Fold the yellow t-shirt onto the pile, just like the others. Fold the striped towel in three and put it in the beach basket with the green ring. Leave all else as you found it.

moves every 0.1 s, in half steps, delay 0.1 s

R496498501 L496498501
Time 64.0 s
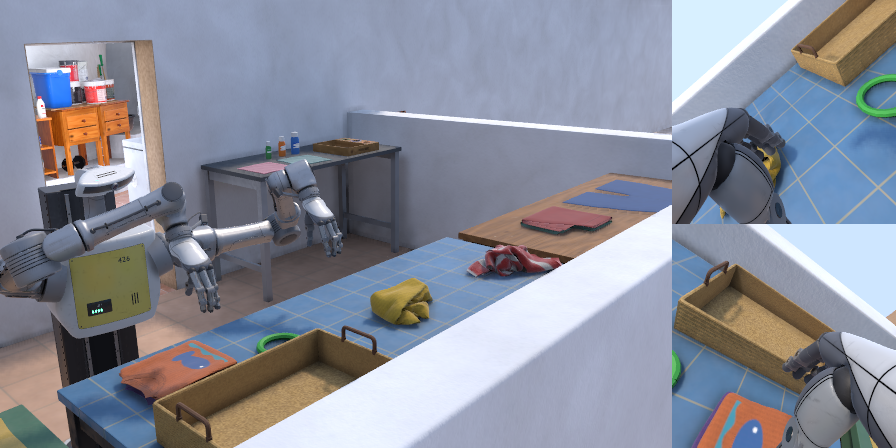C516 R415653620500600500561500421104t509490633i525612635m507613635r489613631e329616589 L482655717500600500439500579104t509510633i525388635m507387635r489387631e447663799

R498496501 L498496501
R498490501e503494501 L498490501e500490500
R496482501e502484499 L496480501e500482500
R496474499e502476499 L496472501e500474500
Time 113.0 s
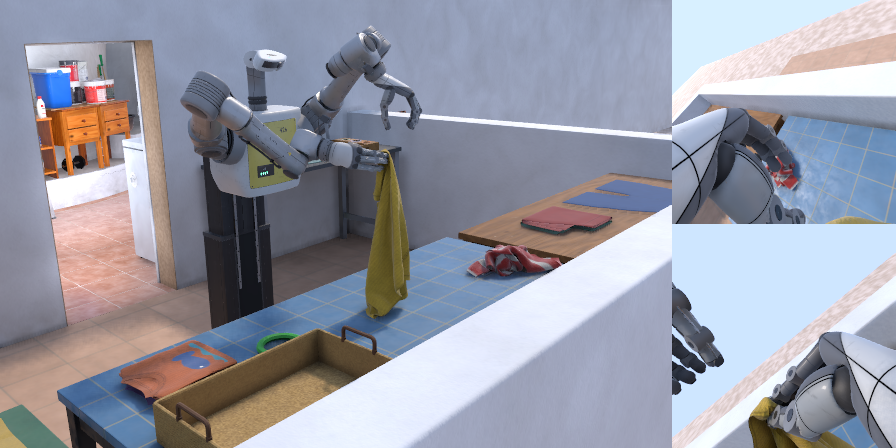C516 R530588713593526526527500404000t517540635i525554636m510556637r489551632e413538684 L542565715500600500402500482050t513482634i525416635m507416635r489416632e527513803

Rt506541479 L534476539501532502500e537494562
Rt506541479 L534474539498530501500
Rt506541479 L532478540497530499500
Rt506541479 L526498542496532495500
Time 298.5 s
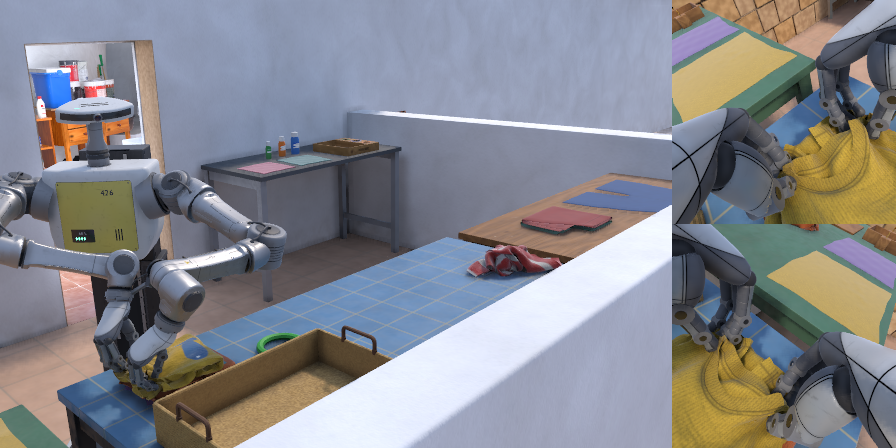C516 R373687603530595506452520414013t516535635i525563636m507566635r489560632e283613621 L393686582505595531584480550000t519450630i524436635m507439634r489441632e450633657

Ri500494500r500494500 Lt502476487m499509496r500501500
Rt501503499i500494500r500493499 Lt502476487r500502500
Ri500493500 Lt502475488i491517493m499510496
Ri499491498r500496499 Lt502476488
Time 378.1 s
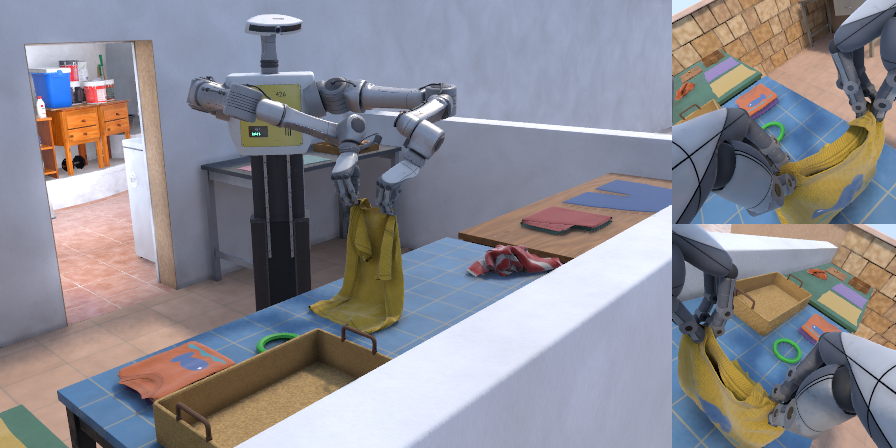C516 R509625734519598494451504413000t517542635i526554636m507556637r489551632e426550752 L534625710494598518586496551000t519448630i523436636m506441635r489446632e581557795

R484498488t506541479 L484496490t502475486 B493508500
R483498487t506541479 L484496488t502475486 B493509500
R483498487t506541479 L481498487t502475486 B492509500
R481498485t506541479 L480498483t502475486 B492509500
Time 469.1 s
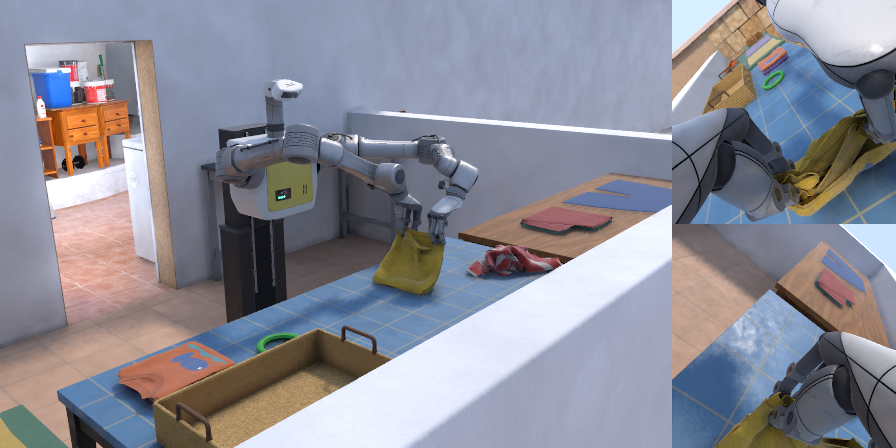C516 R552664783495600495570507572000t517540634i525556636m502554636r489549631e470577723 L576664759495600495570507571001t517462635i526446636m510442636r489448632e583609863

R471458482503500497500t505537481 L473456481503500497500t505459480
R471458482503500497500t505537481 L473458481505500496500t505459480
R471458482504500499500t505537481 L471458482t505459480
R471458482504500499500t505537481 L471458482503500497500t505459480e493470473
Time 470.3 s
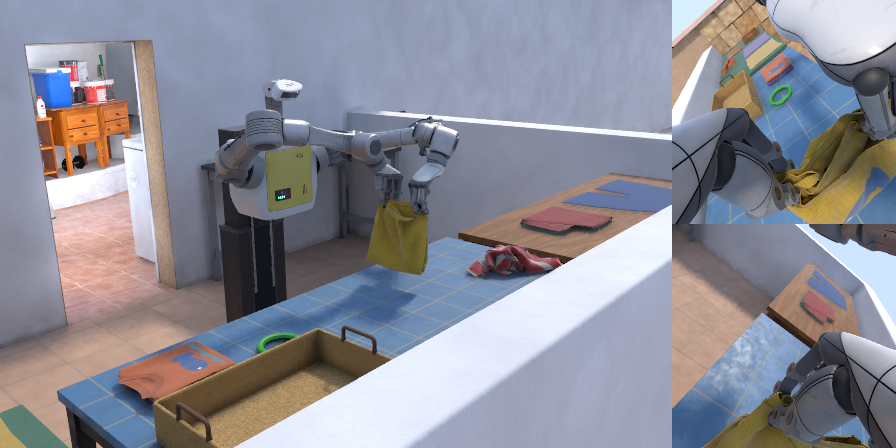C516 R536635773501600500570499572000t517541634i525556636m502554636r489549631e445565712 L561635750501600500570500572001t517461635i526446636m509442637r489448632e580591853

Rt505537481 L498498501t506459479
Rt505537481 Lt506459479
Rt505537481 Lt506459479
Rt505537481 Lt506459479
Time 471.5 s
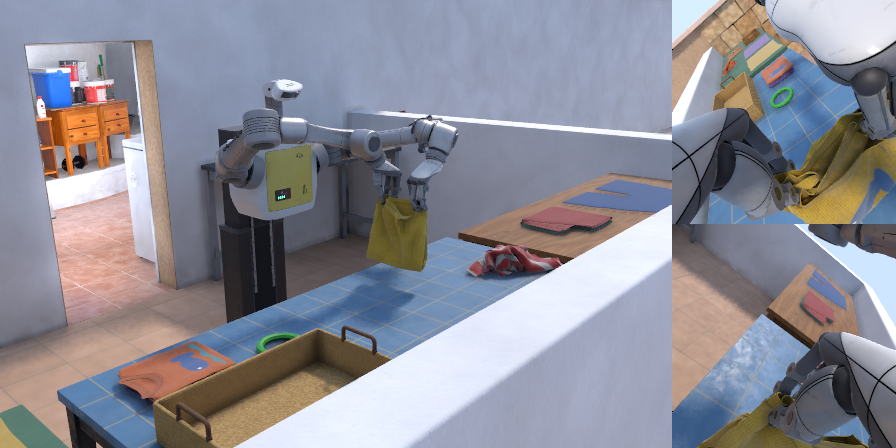C516 R536634773500600500570500572000t517541634i525556636m502554636r489549631e444565711 L560634749500600500570500572001t517461635i526446636m509442637r489448632e580591852

Rt505537481 Lt506459479
Rt505537481 Lt506459479
Rt505537481 Lt506459479 B500498500
Rt505537481 Lt506459479 B500494500
Rt505537481 Lt506459479 B500487500
Rt505537481 Lt506459479 B500481500
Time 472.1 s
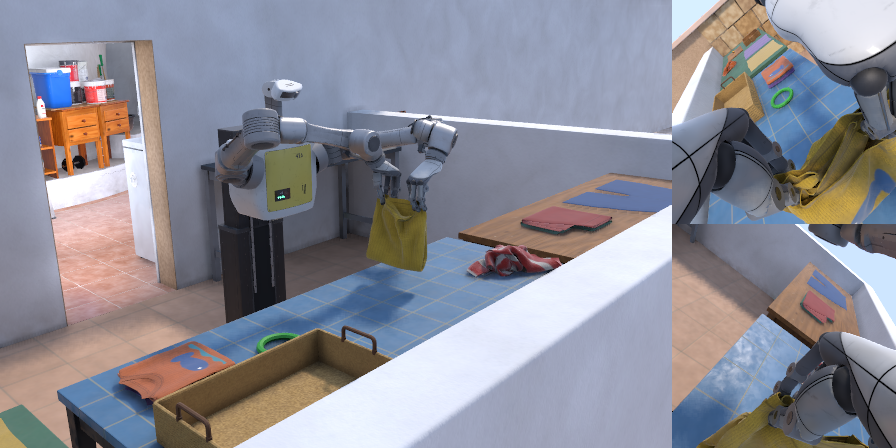C516 R535634772500600500570500572000t517541634i525556636m502554636r489549631e443565711 L559634749500600500570500572001t517461635i526446636m509442637r489448632e579591852

Rt505537481 Lt506459479 B500474500
Rt505537481 Lt506459479 B500468499
Rt505537481 Lt506459479 B500462499
Rt505537481 Lt506459479 B500457499
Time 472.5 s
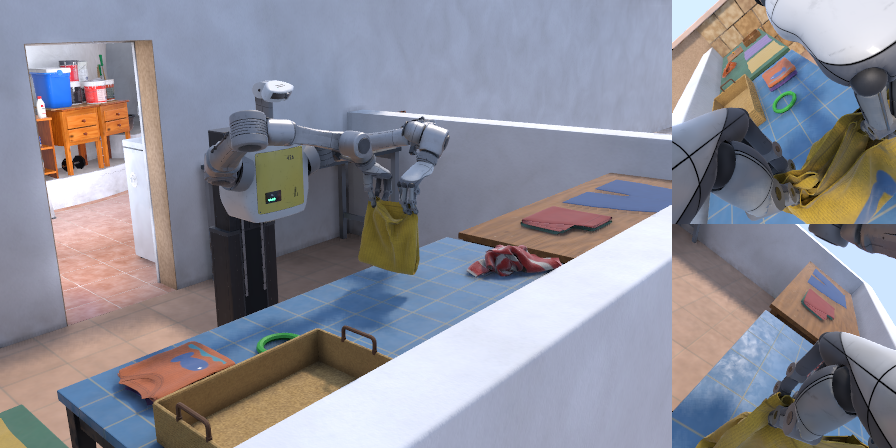C516 R526634763500600500570500572000t517541634i525556636m502554636r489549631e436565703 L550634739500600500570500572001t517461635i526446636m509442637r489448632e572591844

Rt505537481 Lt506459479 B500452500
Rt505537481 Lt506459479 B500447500
Rt505537481 Lt506459479 B500442499
Rt505537481 Lt506459479 B499438499
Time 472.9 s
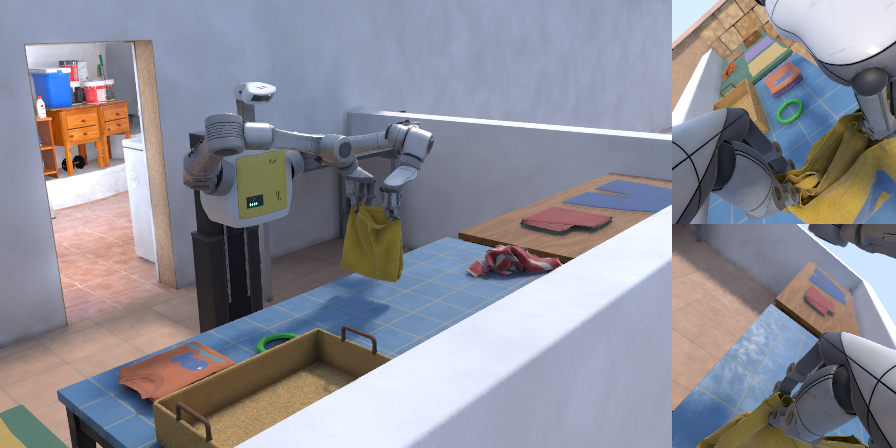C516 R511634747500600500570500571000t517541634i525556636m502554636r489549631e422565688 L536634724500600500570500572001t517461635i526446636m509442637r489448632e558591829

Rt505537481 Lt506459479 B499435499
Rt505537481 Lt506459479 B500433499
Rt505537481 Lt506459479 B500430499
Rt505537481 Lt506459479 B500428499
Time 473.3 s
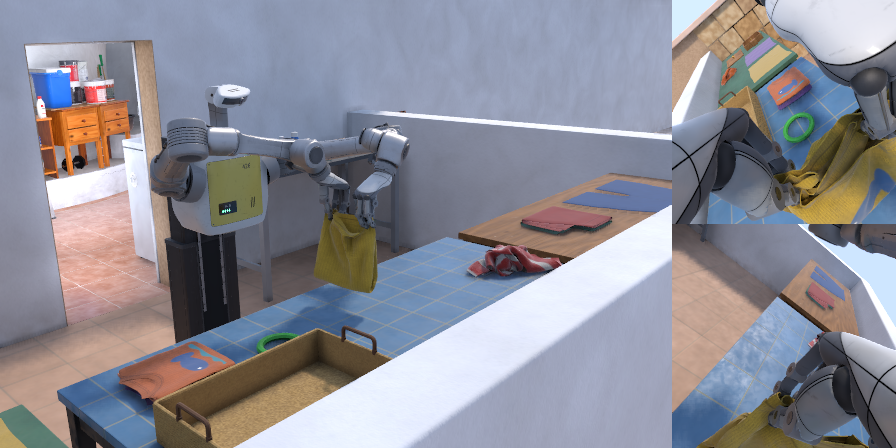C516 R491634727500600500570500571000t517541634i525556636m502554636r489549631e402565669 L515634703500600500570500571001t517461635i526446636m509442637r489448632e539591809

Rt505537481 Lt506459479 B500427499
Rt505537481 Lt506459479 B500426499
Rt505537481 Lt506459479 B499426499
Rt505537481 Lt506459479 B499426499
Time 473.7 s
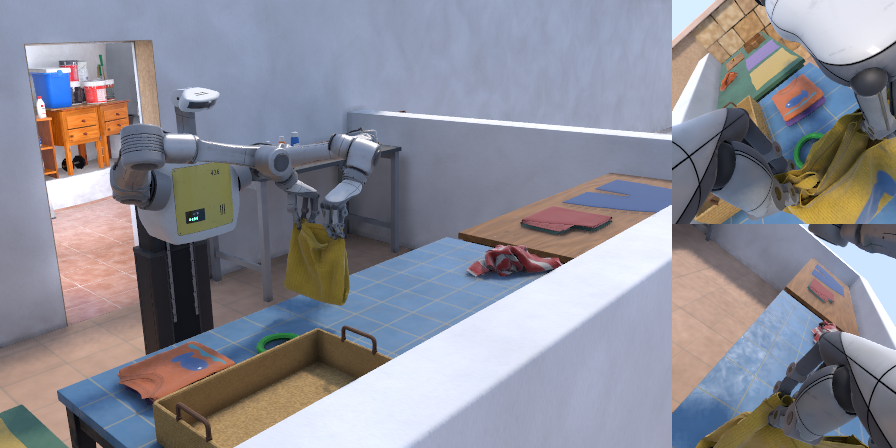C516 R469634704500600500570500571000t517541634i525556636m502554636r489549631e380565646 L493634680500600500570500571001t517461635i526446636m509442637r489448632e517591786

Rt505537481 Lt506459479 B500427499
Rt505537481 Lt506459479 B500429499
Rt505537481 Lt506459479 B500432499
Rt505537481 Lt506459479 B500435499
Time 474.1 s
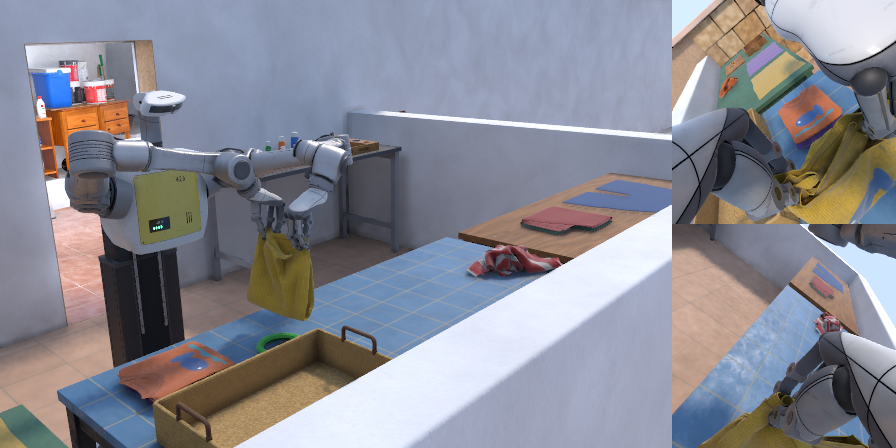C516 R446634681500600500571500571000t517541634i525556636m502554636r489549631e357565624 L470634658501600500570500571001t517461635i526446636m509442637r489448632e495591763

Rt505537481 Lt506459479 B500438499
Rt505537481 Lt506459479 B500441500
Rt505537481 Lt506459479 B500445500
Rt505537481 Lt506459479 B500450499
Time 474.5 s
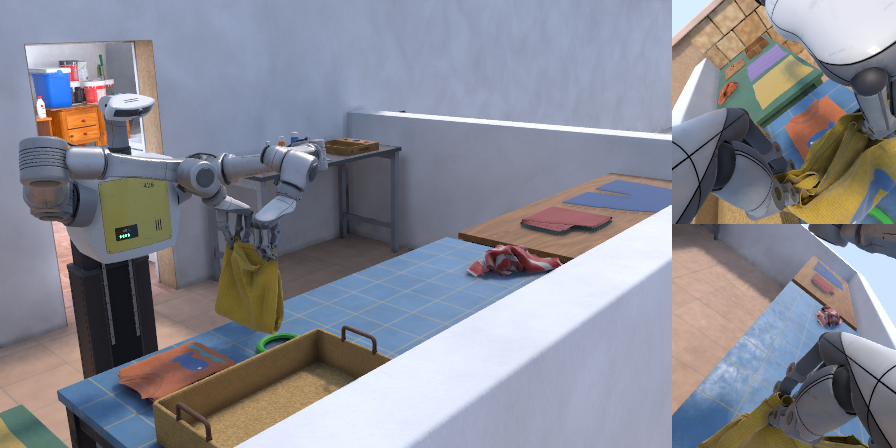C516 R428634662500600500571500571000t517541634i525556636m502554636r489549631e338565605 L452634639501600500570500571001t517461635i526446636m509442637r489448632e476591744

Rt505537481 Lt506459479 B500455499
Rt505537481 Lt506459479 B500460500
Rt505537481 Lt506459479 B500466500
Rt505537481 Lt506459479 B499472499
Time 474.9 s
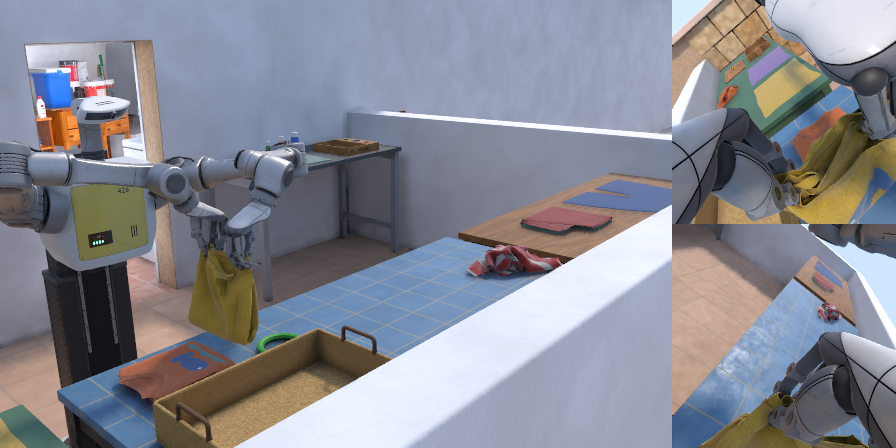C516 R414634649500600500571500571000t517541634i525556636m502554636r489549631e324565590 L438634625501600500571500571001t517461635i526446636m509442637r489448632e462591729

Rt505537481 Lt506459479 B499479499
Rt505537481 Lt506459479 B500485500
Rt505537481 Lt506459479 B501491500
Rt505537481 Lt506459479
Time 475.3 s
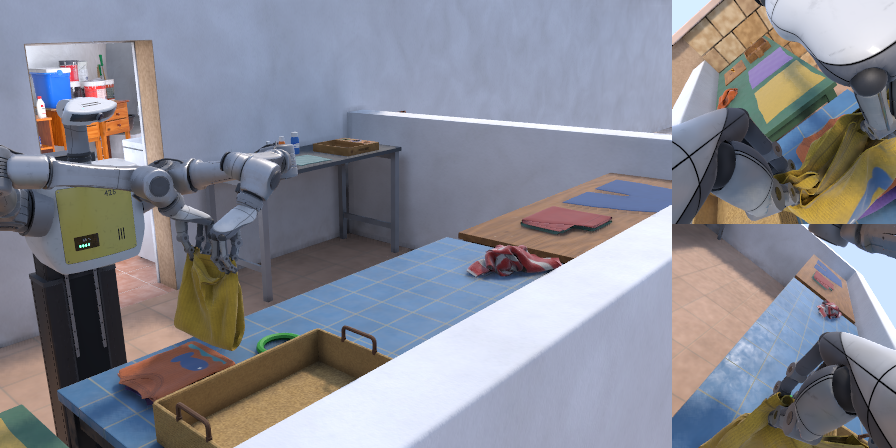C516 R408633643500600500571499571000t517541634i525556636m502554636r489549631e316565584 L432633619501600500571499571001t517461635i526446636m509442637r489448632e455591722

Rt505537481 Lt506459479
Rt505537481 Lt506459479
Rt505537481 Lt506459479
Rt505537481 Lt506459479
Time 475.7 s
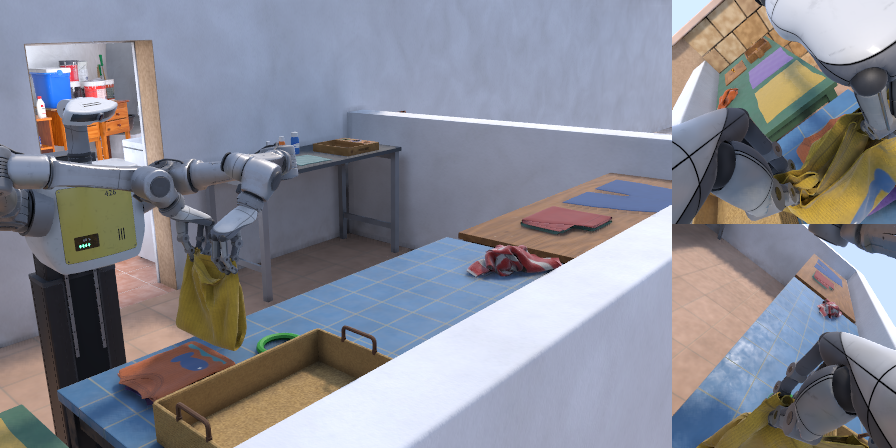C516 R408634643500600500571500570000t517541634i525556636m502554636r489549631e316565583 L432634619500600500571500571001t517461635i526446636m509442637r489448632e454591722

Rt505537481 Lt506459479
Rt505537481 Lt506459479
Rt505537481 Lt506459479
Rt505537481 Lt506459479
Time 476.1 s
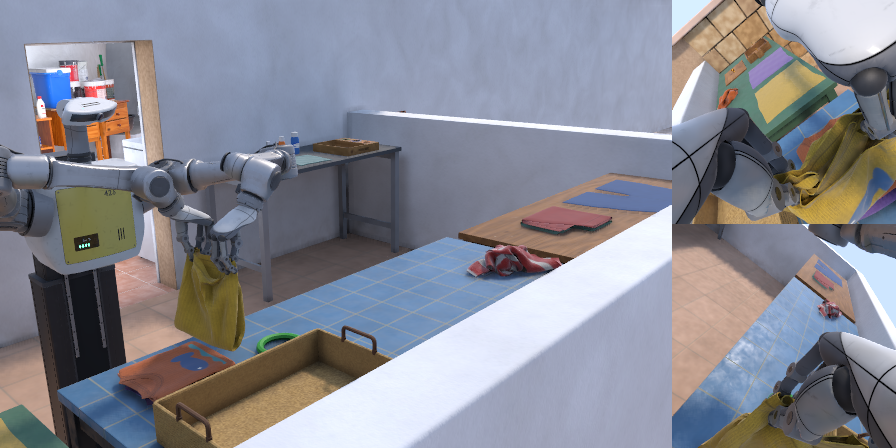C516 R408634643500600500571500570000t517541634i525556636m502554636r489549631e316565583 L432634619500600500571500571001t517461635i526446636m509442637r489448632e454591722

Rt505537481 Lt506459479
Rt505537481 Lt506459479
Rt505537481 Lt506459479
Rt505537481 Lt506459479
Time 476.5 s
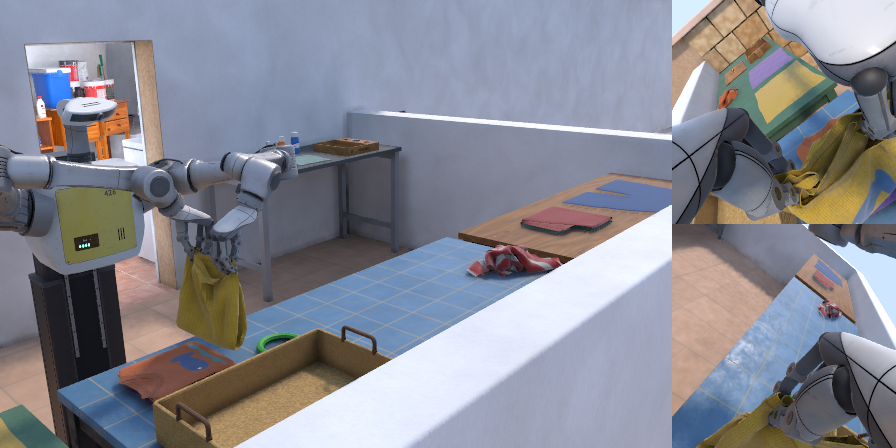C516 R408634643500600500571500571000t517541634i525556636m502554636r489549631e316565583 L432634619500600500571500571001t517461635i526446636m509442637r489448632e454591722

Rt505537481 Lt506459479
Rt505537481 Lt506459479
Rt505537481 Lt506459479
Rt505537481 Lt506459479
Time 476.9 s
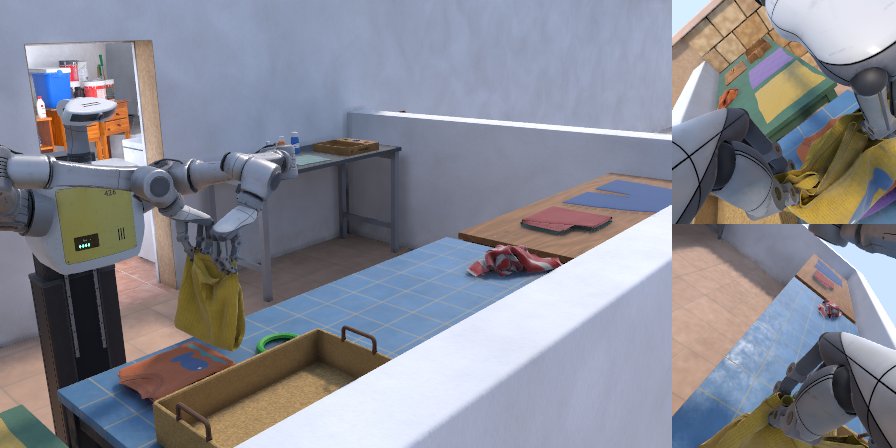C516 R408634643500600500571500571000t517541634i525556636m502554636r489549631e316565583 L432634619500600500571500571001t517461635i526446636m509442637r489448632e454591722

Rt505537481 Lt506459479
Rt505537481 Lt506459479
Rt505537481 Lt506459479
Rt505537481 Lt506459479
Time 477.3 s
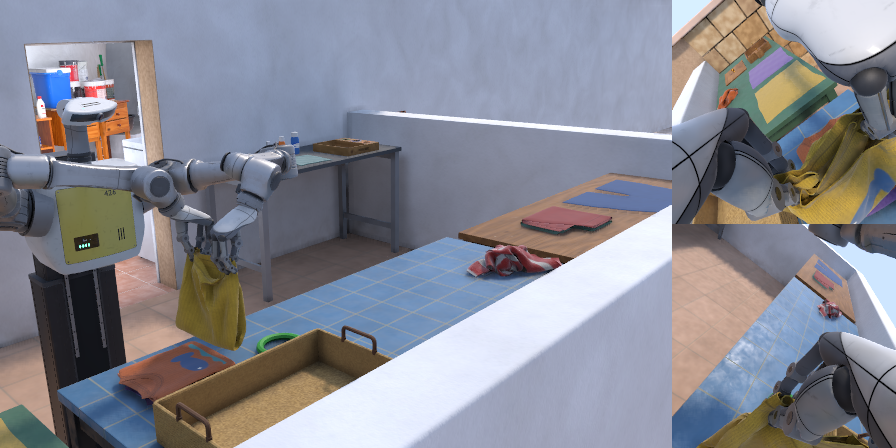C516 R408634643500600500571500571000t517541634i525556636m502554636r489549631e316565583 L432634619500600500571500571001t517461635i526446636m509442637r489448632e454591722

Rt505537481 Lt506459479
Rt505537481 Lt506459479
R496504501502500499500t505537481 L496504499501500497500t506459479
R496516499503500497500t505537481 L492516494503500497500t506459479
R495526497504498494500t505537481 L486526490506498494500t506459479
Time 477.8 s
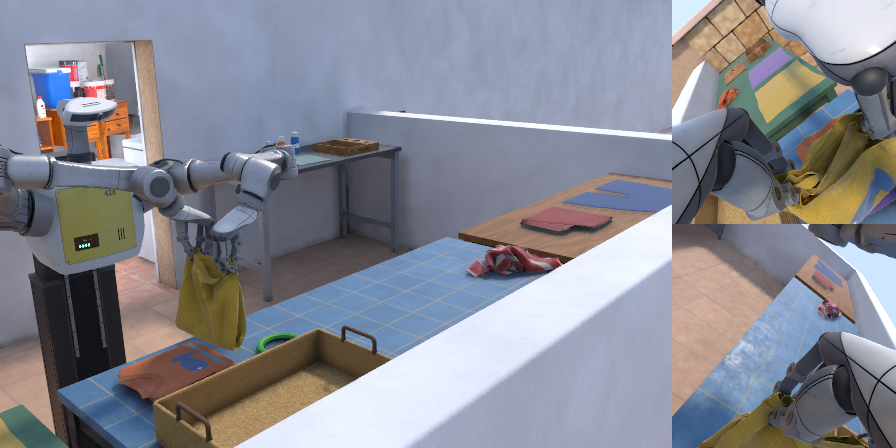C516 R408634643500600501571499571000t517541634i525556636m502554636r489549631e316565583 L432634619501600500571499571001t517461635i526446636m509442637r489448632e454591721

R495530497506498492500t505537481 L486530488506498494500t506459479
R495530497508498493500t505537481 L485530486506500494500t506459479
R496530499508498493500t505537481 L486528488506500494500t506459479
R490528495506498494500t505537481 L484526488508498493500t506459479
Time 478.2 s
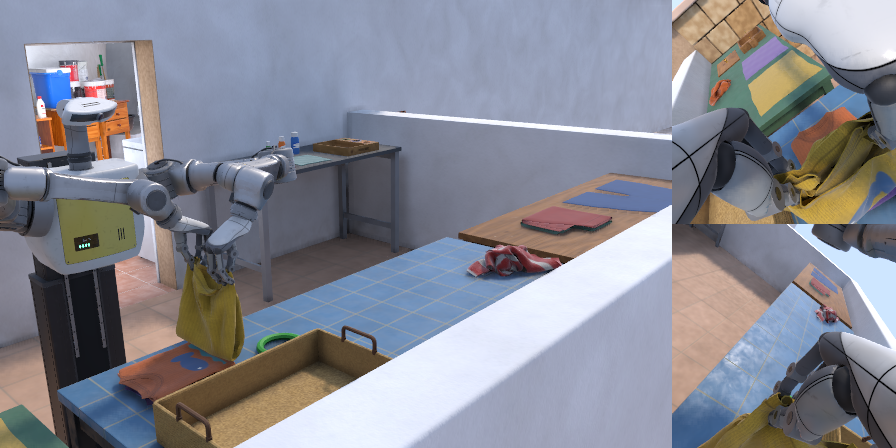C516 R408639642504600504570494571000t517541634i525556636m502554636r489549631e314571580 L430640617504600504570494571001t516461635i526446636m509442637r489448632e453592717

R481522487506500492500t505537481e475526481 L481522485508498491500t506459479
R474518479508500491500t505537481e463524478 L477516480508500491500t506459479
R471516476510500491500t505537481 L474514479508500491500t506459479
R473516475510500492500t505537481 L476514478508500491500t506459479
